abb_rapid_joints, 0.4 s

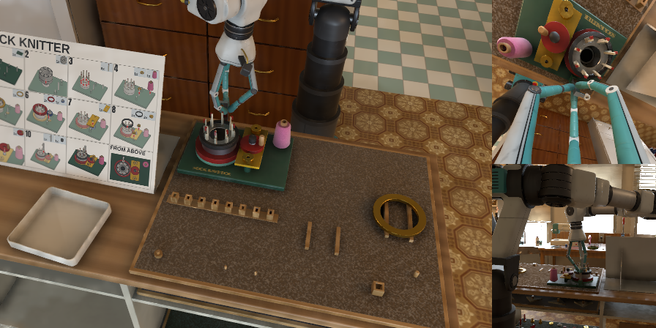R joints 80 56 -86 117 -101 93 -27, 407 -204 900, 0 -9 -100, -2 -100 9, 4, tips 0 -5 198, 9 5 200, -9 5 199. Torso joints 372. Base. Camera 1214 7 1583, -68 -13 -72, -23 97 4
MoveAbsJ [80.0,55.6,-86.4,117.5,-101.3,92.7,-27.2], vmax, fine, tool0;
g_MoveTo 3.7;
Set_thumb [0.0,-4.6,198.2];
Set_index [8.6,4.5,199.8];
Set_middle [-8.9,5.4,199.5];
Set_torso [371.7];
Set_base [0.0,0.0,0.0];

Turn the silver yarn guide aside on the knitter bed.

MoveAbsJ [79.6,55.5,-86.5,117.4,-101.7,92.3,-27.2], vmax, fine, tool0;
g_MoveTo 0.0;
Set_thumb [0.0,-3.2,198.2];
Set_index [3.5,3.5,198.4];
Set_middle [-4.4,4.4,198.5];
Set_base [0.0,0.1,0.0];
